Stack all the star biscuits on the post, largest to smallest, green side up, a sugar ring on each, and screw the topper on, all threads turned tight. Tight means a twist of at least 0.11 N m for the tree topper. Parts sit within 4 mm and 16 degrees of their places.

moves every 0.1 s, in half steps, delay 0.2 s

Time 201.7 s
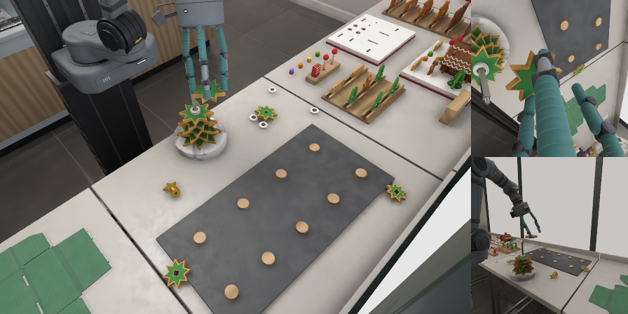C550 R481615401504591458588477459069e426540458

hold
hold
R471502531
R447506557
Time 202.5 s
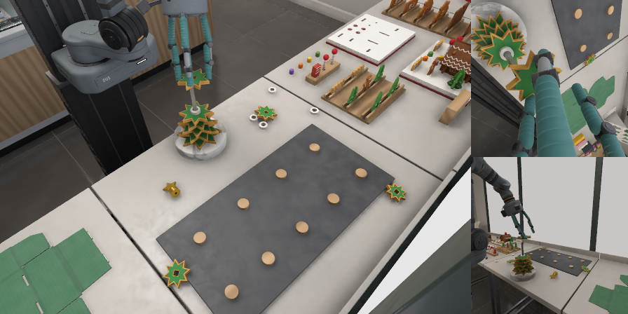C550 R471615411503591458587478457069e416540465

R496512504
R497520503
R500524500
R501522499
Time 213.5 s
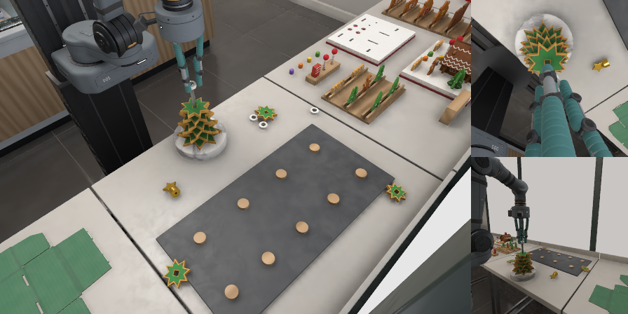C550 R469624417500600500570500428025e423540452

R500560500
R500544500
R500524500
R499510499
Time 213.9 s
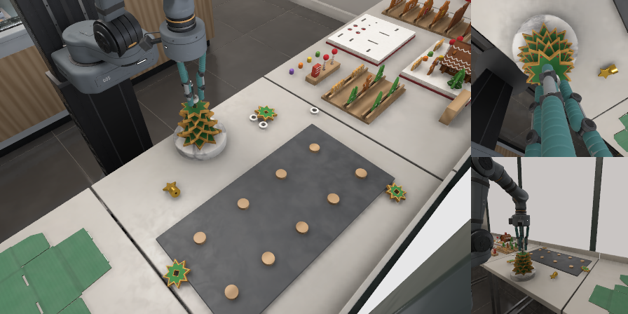C550 R469637417499600500570500429025e426541450

hold
hold
hold
R500500500500500500514
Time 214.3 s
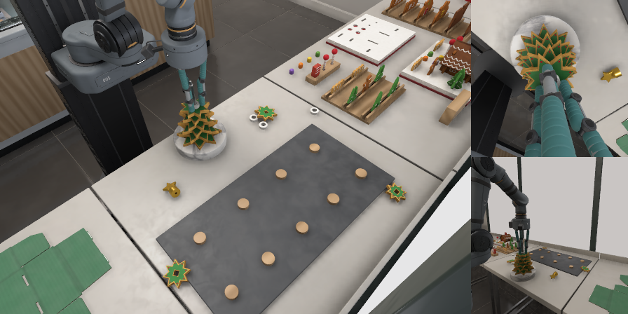C550 R469640417500600500570500428026e427541450

hold
hold
hold
hold
hold
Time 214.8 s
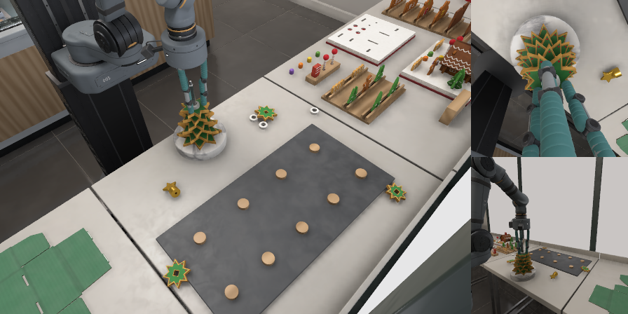C550 R469640417500600500570500428039e427541450

R500478500
R500438500
R500408500
R501398501
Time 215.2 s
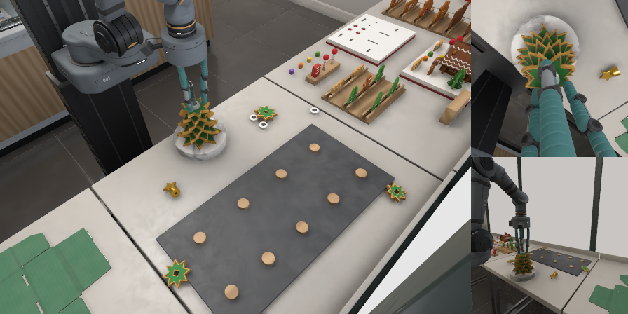C550 R469637417500600500570500428040e426541450

R523418511500502503535
R562456528499506504500
R588498541497510506500
R592532542497510506500
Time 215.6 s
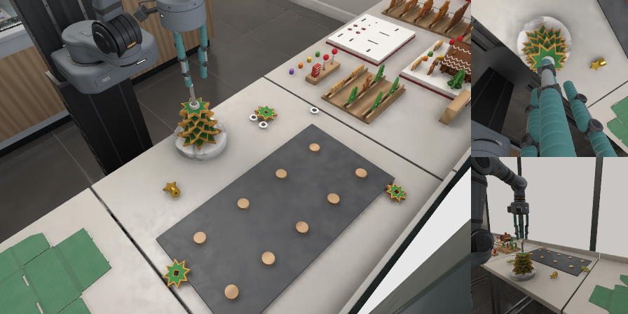C550 R474617420499600499568500427047e426540452

R583556537497510506500
R572572531496512504500
R568582530496510502500
R566584532496510502500
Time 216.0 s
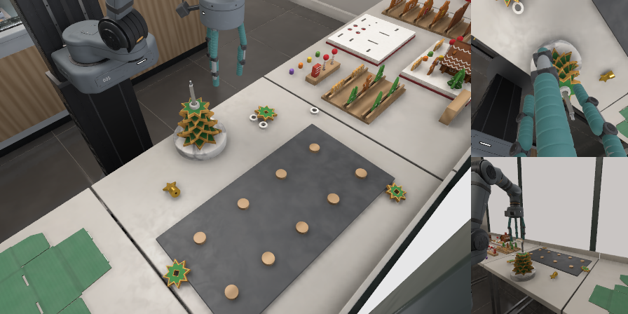C550 R493627428494600497562501421075e444545453

R565584530497510503500
R565586530497510503500
R566586529496510502500
R565584530496510502500
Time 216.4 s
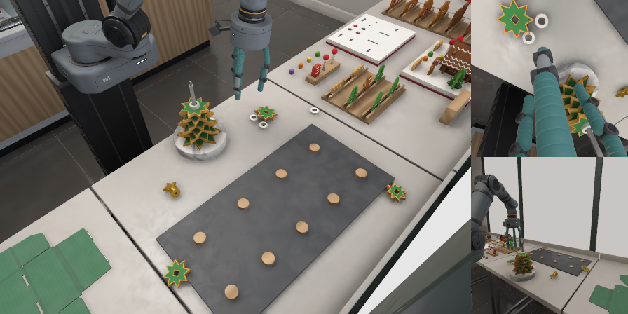C550 R505643434490599495556502417075e457551454

R556572528497508503500
R540552518497506500500
R524530509
hold
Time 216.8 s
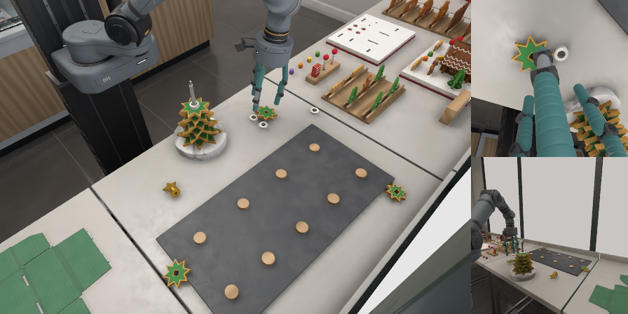C550 R518660440486599494550502413075e473564456

hold
R500502500
R500502500
R497512497501502501500
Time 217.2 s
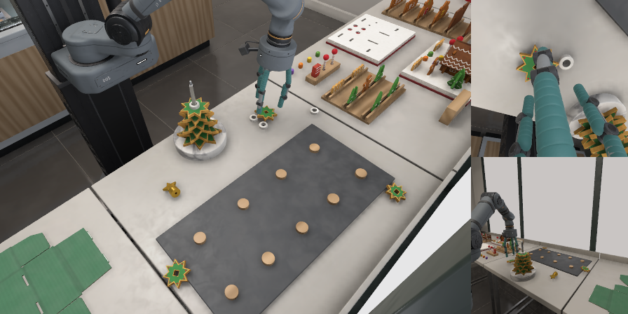C550 R520662441487599493550500413075e476566457

R493534493504502504500
R493546490
R496542493
R496528499
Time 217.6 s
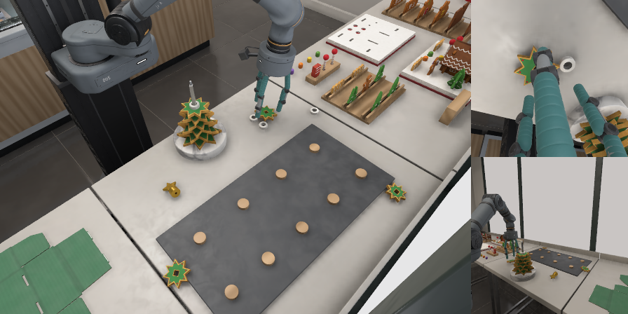C550 R519669440485599495549503413075e478570455

R496518502
R500510503
R502506504
R503502506
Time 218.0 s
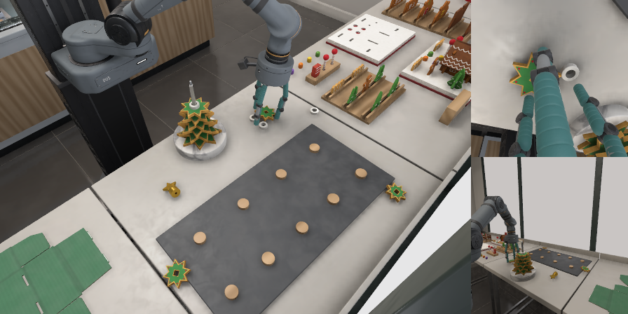C550 R518673439486599495549503413075e479571455

hold
hold
R500500500500500500483
hold
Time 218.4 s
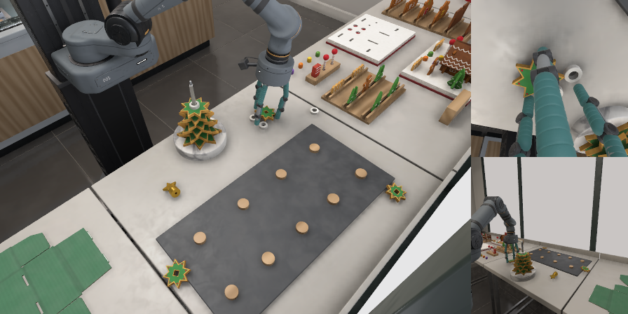C550 R518674440486599495549503413075e479571455

hold
hold
hold
R499500499500500500496
